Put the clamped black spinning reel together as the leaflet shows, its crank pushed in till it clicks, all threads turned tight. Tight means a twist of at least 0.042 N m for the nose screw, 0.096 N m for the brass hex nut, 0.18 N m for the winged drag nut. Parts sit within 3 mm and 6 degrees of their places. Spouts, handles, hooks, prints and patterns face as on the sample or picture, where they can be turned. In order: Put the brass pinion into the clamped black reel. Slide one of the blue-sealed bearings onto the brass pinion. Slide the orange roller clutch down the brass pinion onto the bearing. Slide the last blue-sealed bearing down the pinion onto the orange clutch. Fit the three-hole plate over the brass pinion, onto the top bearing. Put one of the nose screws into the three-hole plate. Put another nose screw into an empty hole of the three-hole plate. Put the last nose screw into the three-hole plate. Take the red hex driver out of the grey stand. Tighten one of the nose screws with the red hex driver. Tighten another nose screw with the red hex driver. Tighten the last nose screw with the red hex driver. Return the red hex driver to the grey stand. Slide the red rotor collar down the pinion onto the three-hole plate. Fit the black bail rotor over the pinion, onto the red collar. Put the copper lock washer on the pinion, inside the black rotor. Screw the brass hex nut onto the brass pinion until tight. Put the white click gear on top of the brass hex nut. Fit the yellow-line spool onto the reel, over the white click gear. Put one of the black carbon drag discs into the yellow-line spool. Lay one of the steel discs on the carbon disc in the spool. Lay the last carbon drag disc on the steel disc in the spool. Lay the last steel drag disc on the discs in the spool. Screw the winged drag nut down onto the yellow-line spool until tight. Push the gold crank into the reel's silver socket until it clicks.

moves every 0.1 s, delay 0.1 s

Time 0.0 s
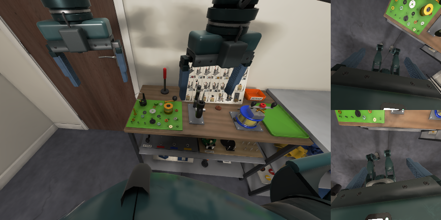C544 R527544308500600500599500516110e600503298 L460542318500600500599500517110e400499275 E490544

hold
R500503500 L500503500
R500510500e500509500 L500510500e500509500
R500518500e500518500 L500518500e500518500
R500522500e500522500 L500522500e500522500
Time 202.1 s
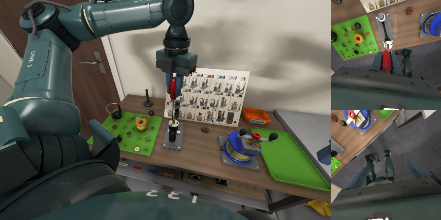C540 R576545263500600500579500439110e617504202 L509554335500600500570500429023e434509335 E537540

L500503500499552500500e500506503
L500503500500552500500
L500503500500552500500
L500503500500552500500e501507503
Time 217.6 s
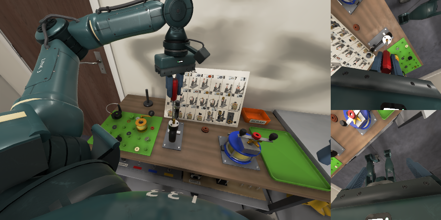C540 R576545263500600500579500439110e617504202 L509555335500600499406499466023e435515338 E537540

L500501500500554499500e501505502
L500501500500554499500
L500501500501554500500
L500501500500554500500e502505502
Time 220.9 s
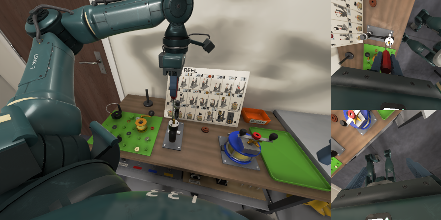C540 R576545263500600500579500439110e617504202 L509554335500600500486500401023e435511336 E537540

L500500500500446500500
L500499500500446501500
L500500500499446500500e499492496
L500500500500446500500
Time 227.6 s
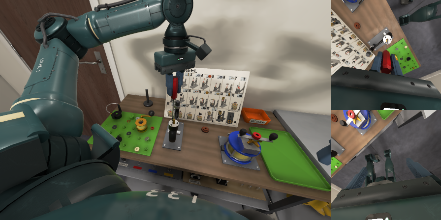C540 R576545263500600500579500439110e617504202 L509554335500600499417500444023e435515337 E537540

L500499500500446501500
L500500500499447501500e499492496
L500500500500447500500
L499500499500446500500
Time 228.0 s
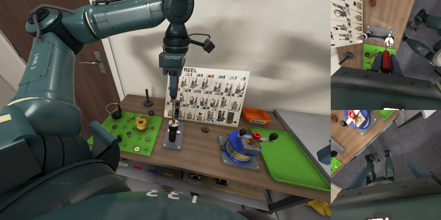C540 R576545263500600500579500439110e617504202 L509553335500600499485499401023e435511336 E537540

L499500499500447500500e498492496
L500500500500447500500
L500499500500446500500
L500500500499446500500e499492495
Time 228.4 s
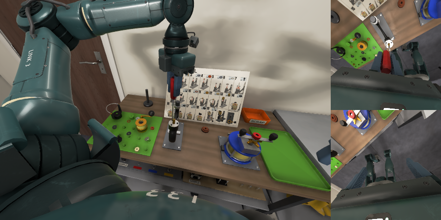C540 R576545263500600500579500439110e617504202 L509554335500600500562500421023e434508334 E537540

L500500500500446500500
L500500500500446500500
L500500500500446500500e499490494
L500500500500446500500
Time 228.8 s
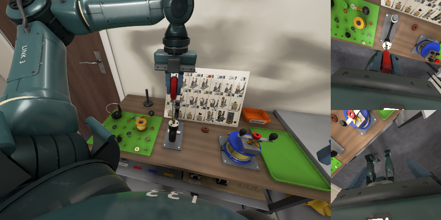C540 R576545263500600500579500439110e617504202 L509554335500600500600500492023e434505332 E537540

L500499500500446500500
L500500500500451500500e500491494
L500500500500470500500
L500500499500489500500
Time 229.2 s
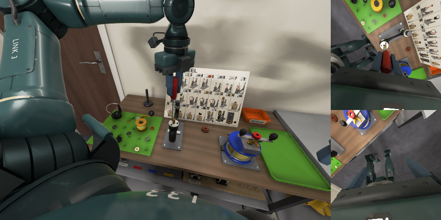C540 R576545263500600500579500439110e617504202 L509554335500600500579500562023e434501329 E537540

L500500500
hold
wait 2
L500501500
L501504500
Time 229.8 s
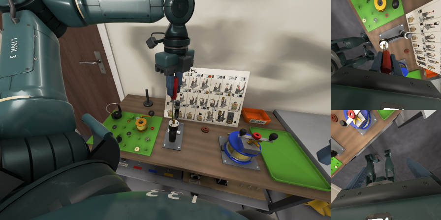C540 R576545263500600500579500439110e617504202 L509554335500600500576500565023e434500329 E537540

L500507500500503500500
L500505500500521500500
L500502501500541500500e499507504
L500501501500549500500
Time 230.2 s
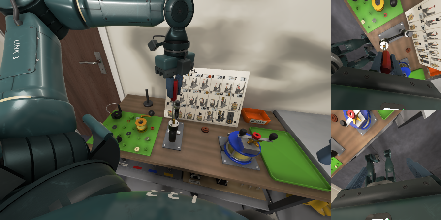C540 R576545263500600500579500439110e617504202 L509555334500600500584500554023e434502330 E537540

L500501500501550500500
L500501500501550500500e499508505
L499501501500551500500
L500501501500551500500e500507504
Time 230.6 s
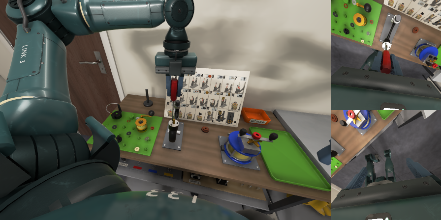C540 R576545263500600500579500439110e617504202 L509555334500600500598500481023e434505332 E537540

L500501501500551500500
L500501501501551500500
L500501501501550500500e500506503
L500501501501550500500
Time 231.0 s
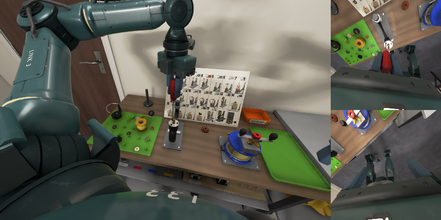C540 R576545263500600500579500439110e617504202 L509555335500600499556500417023e434509335 E537540

L500501501501551500500
L500501501501551500500e500506503
L500501501501550500500
L500501501501550500500
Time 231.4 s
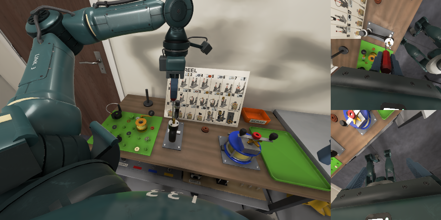C540 R576545263500600500579500439110e617504202 L509555335500600499482499402023e435512336 E537540

L500501501501549500500e501505503
L500501501501545500500
L500501500501540500500
L500501500500537500500e500503501
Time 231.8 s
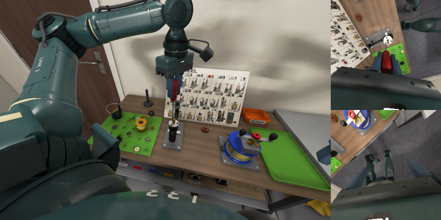C540 R576545263500600500579500439110e617504202 L509556335500600499421499438023e435515337 E537540

L500501501500536500500
L500501500501536500500
L500501500501536500500
L500501500500536500500e500503501
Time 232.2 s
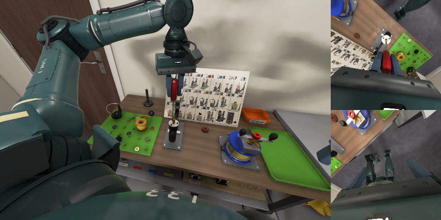C540 R576545263500600500579500439110e617504202 L509555335500600499401499489023e436516338 E537540

L500501501500536500500
L500501500500537500500
L500501500500536500500
L500501500500536500500e500502501
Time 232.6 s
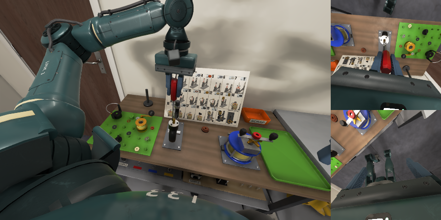C540 R576545263500600500579500439110e617504202 L509555335499600499410500544023e436518339 E537540

L500501500500537499500
L500501500500536499500
L500501500500536500500
L501501500500536500500e501502501
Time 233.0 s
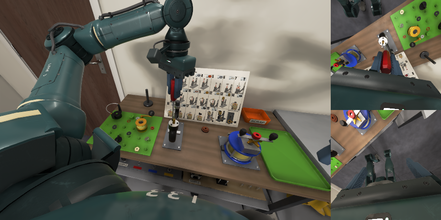C540 R576545263500600500579500439110e617504202 L509555335500600499447500585023e437520340 E537540

L500501500500534500500
L500501500500521500500
L500501500500507500500
hold
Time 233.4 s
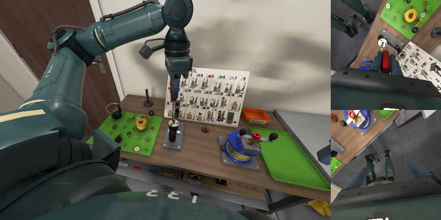C540 R576545263500600500579500439110e617504202 L509555334500600500489500599023e437521340 E537540

L500501500500500500500
L500500500
L500498500
L500496500
L500494500
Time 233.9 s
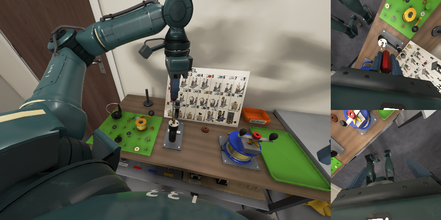C540 R576545263500600500579500439110e617504202 L509555334500600499490501600023e437521340 E537540

L500492500
hold
L500497499501497500500
L500501500500478500500
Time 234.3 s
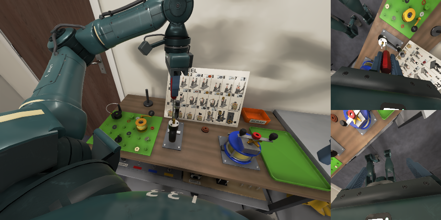C540 R576545263500600500579500439110e617504203 L509553335500600500489500599023e437520340 E537540

L500501500499457500500e499495498
L500500500500449500500
L500500500500448500500e498493497
L500501500500447500500
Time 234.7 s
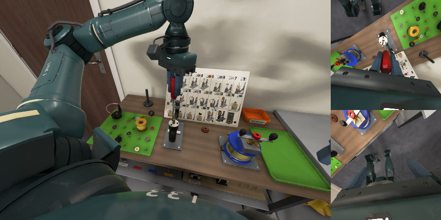C540 R576545263500600500579500439110e617504202 L509554335500600500433500574023e437519339 E537540

L500500501500447500500
L500499501500447500500e499493497
L500500500499447500500
L500500500500448500500e498492496
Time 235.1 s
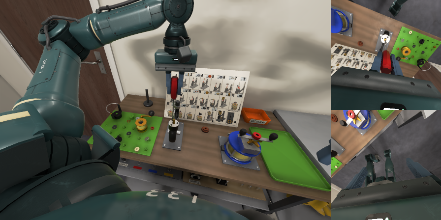C540 R576545263500600500579500439110e617504202 L509554335500600500400500503023e436516338 E537540

L500500500500448500500
L500499500500448500500
L500500500499447500500e499493497
L500500500499447500500
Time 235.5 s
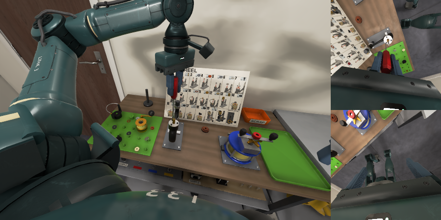C540 R576545263500600500579500439110e617504202 L509553335500600500429500430023e435513337 E537540

L500500500500447500500
L500500500500447501500e499492496
L500499500500452500500
L500499500500470500500
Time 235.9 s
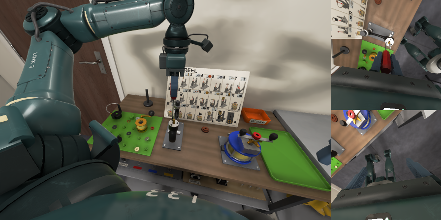C540 R576545263500600500579500439110e617504202 L509554335500600500500500400023e435510335 E537540

L499500500499489500500
hold
L500500500500500500500
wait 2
L500502500
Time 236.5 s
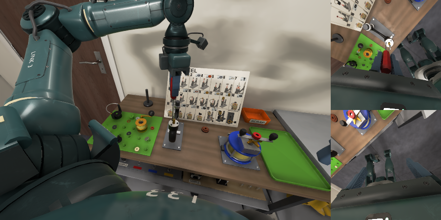C540 R576545263500600500579500439110e617504202 L509554335500600499518499402023e434510335 E537540

L500505500
L500508500500502500500
L500505500500514500500
L500502500501528500500e500502501
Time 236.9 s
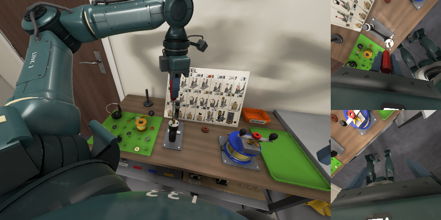C540 R576545263500600500579500439110e617504202 L509555335500600499517499401023e434510335 E537540

L500502500501534500500
L500502501500534500500
L500502501500526500500
L500500500500497500500
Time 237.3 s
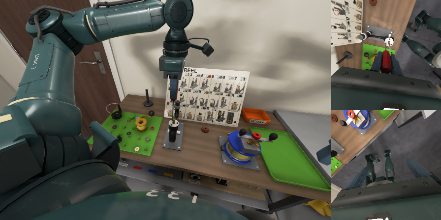C540 R576545263500600500579500439110e617504203 L509556335500600499472499404023e435512336 E537540

hold
hold
hold
hold
L500500500500508500500
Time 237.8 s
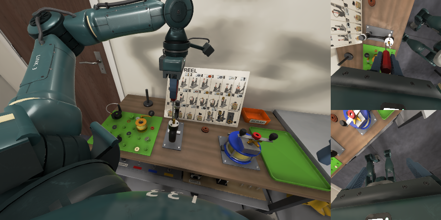C540 R576545263500600500579500439110e617504202 L509556335500600499475499403023e435512336 E537540

L500500500500516500500
L500501500500518500500
L500501500500517500500e500500500
L500501501500511500500
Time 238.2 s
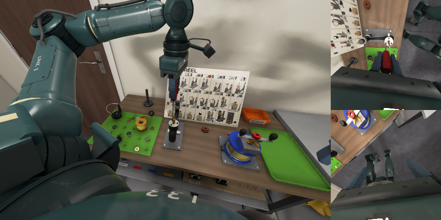C540 R576545263500600500579500439110e617504202 L509556335500600499457499410023e435513337 E537540

hold
hold
L500501500
hold
L500501500500497500500
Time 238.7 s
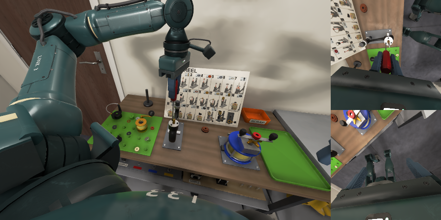C540 R576545263500600500579500439110e617504202 L509556335500600499449499414023e435513337 E537540

L500500500500493500500
L500497500
L500494500500498500500
L500492500
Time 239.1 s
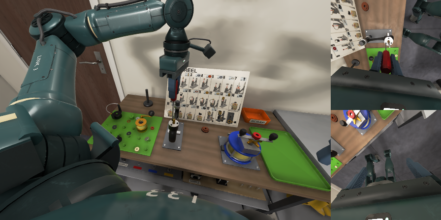C540 R576545263500600500579500439110e617504202 L509555335499600499454499411023e435513336 E537540

L500493499501500500500
L500496499
hold
hold
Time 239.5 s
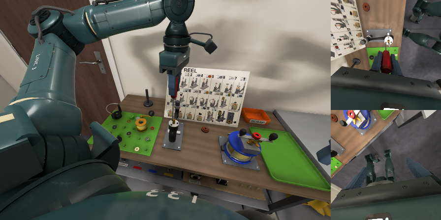C540 R576545263500600500579500439110e617504202 L509553334500600500455500411023e435512336 E537540

L495497511500499500500
L489494522
L484498533500499500500
L480502542500498500500e487508498
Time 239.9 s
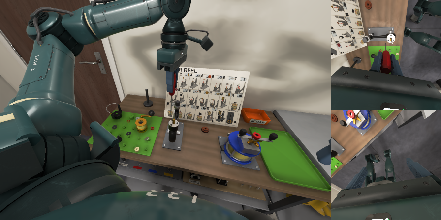C540 R576545263500600500579500439110e617504202 L507551339500600500455500411023e433513336 E537540

L478504546500498500500
L479504545501498500500
L478504546
L478504546501498500500
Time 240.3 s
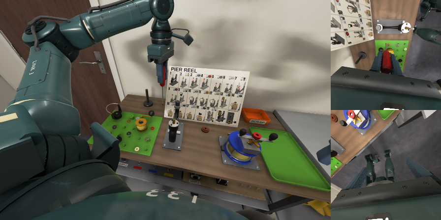C540 R576545263500600500579500439110e617504202 L498553358500600499458499409023e429517336 E537540

L478504546501498500500e501502501
L478504546501498501500e505500502
L479503546e509500504
L479504546501498500500e512499505
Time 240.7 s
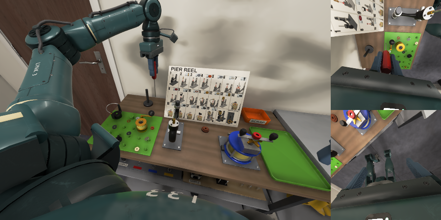C540 R576545263500600500579500439110e617504202 L488554379499600500460499408023e429519337 E537540

L479504546501498500500
L479504545501498500500
L481503542
L483503540501499501500
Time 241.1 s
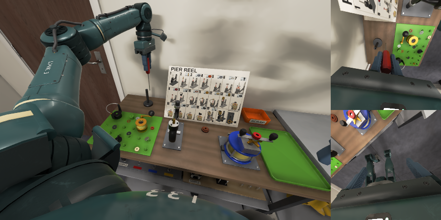C540 R576545263500600500579500439110e617504202 L479556399500600499463499407023e437519339 E537540

L488507530501499501500
L494513517
L497511508
hold
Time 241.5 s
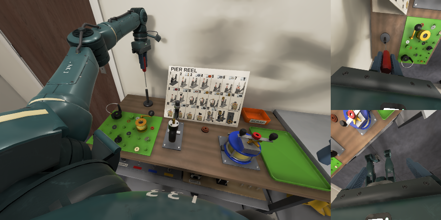C540 R576545263500600500579500439110e617504202 L473560412499600500464499407023e448521342 E537540

hold
hold
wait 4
L501501500
L501502500
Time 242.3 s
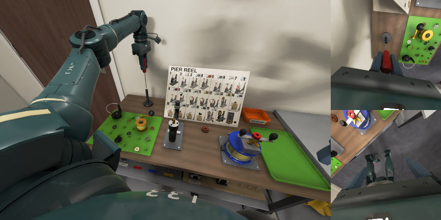C540 R576545263500600500579500439110e617504202 L473561412499600500464500407023e448521343 E537540

L501503500
L500504500
L500505500
L500505500
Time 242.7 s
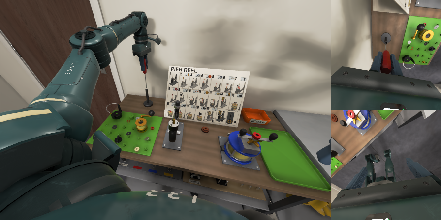C540 R576545263500600500579500439110e617504202 L473562412499600500464500407023e448522343 E537540

L500505500
L500505500
L500504500
L500504500
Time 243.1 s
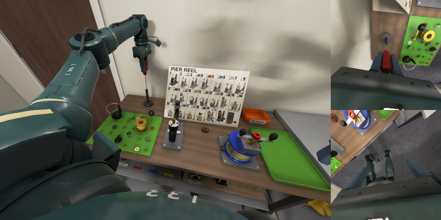C540 R576545263500600500579500439110e617504202 L473565412499600500464500407023e447523343 E537540

hold
hold
hold
L500512500
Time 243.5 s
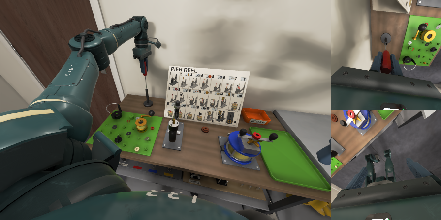C540 R576545263500600500579500439110e617504202 L473566412499600500464500407023e447524343 E537540

L500526500500500499500
L499534501e489510499
L499536501
L500533500
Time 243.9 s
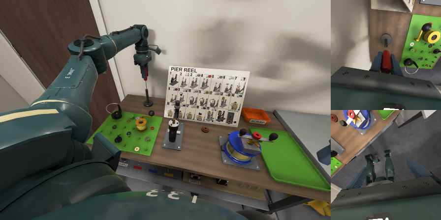C540 R576545263500600500579500439110e617504202 L473575412499600500464500407023e444527343 E537540

L500528500
L500518500
L500510500
L500504500
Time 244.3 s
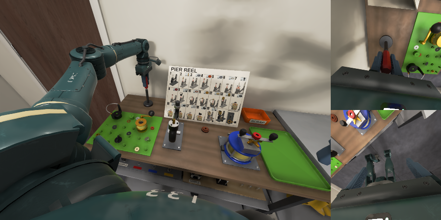C540 R576545263500600500579500439110e617504202 L473588412500600500464500407023e442532344 E537540

L500502500500499500514
L500500500
hold
hold
